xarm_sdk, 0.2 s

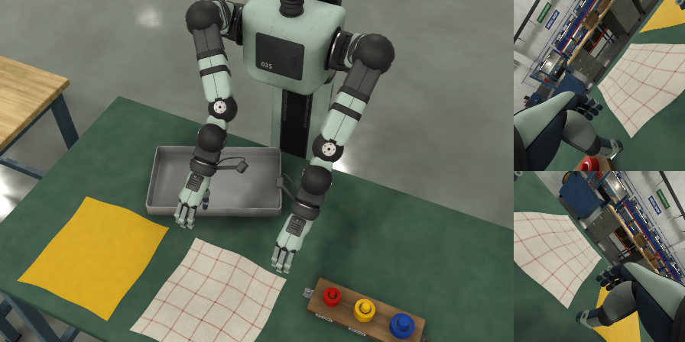R 629 0 103, 11 -1 -99, 99 -5 11, 59, tips 13 4 104, 18 75 105, 3 75 105, -11 75 102. L 642 238 103, 11 -1 -99, -99 6 -11, 59, tips 13 -3 104, 18 -75 105, 4 -75 105, -11 -75 103. Base. Camera 1231 435 1159, -58 -26 -77, -42 91 0
right.set_servo_cartesian([629.2, 0.4, 102.8, 173.8, 0.0, 87.2])
right.set_gripper_position(618)
right.move_thumb(12.5, 3.7, 104.4)
right.move_index(17.5, 75.0, 105.5)
right.move_middle(3.0, 74.7, 105.4)
right.move_ring(-10.7, 75.5, 102.4)
left.set_servo_cartesian([641.7, 237.8, 102.6, -174.0, 0.0, -93.6])
left.set_gripper_position(619)
left.move_thumb(13.1, -3.4, 104.0)
left.move_index(17.9, -74.8, 105.2)
left.move_middle(3.5, -74.6, 105.4)
left.move_ring(-11.0, -74.6, 102.6)
base.move(0.0, 0.0, 0.0)

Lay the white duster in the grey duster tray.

right.set_servo_cartesian([633.8, 3.1, 91.2, 173.8, 0.0, 87.2])
right.move_thumb(12.5, 2.9, 105.0)
right.move_index(17.7, 75.6, 105.5)
right.move_middle(3.0, 74.5, 105.4)
left.set_servo_cartesian([645.1, 235.7, 91.7, -174.2, 0.4, -93.1])
left.set_gripper_position(620)
left.move_thumb(12.8, -4.2, 104.0)
left.move_index(17.9, -75.1, 105.2)
left.move_middle(3.5, -74.8, 105.3)
left.move_ring(-11.0, -74.8, 102.6)
base.move(-0.1, -0.2, 0.0)
